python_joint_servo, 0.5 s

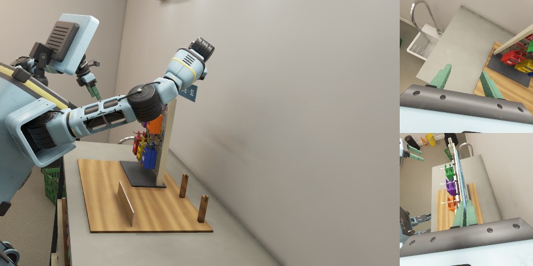R joints 152 42 -78 53 -56 99 -39, 585 -298 1292, 27 64 -71, 92 -39 0, 3. L joints 150 56 -85 117 -89 88 55, 508 236 1139, 56 -9 -82, -14 -99 0, 68. Torso joints 365. Base. Camera -458 -1465 1420, 70 69 -19, 71 -68 17
right.servo_j([2.646, 0.741, -1.358, 0.925, -0.970, 1.725, -0.672])
right.gripper.move(0.003)
left.servo_j([2.621, 0.970, -1.491, 2.046, -1.559, 1.531, 0.957])
left.gripper.move(0.068)
torso.move(0.365)
base.move(0.000, 0.000, 0.000)

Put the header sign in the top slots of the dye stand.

right.servo_j([2.676, 0.476, -1.343, 0.796, -1.004, 1.642, -0.552])
right.gripper.move(0.000)
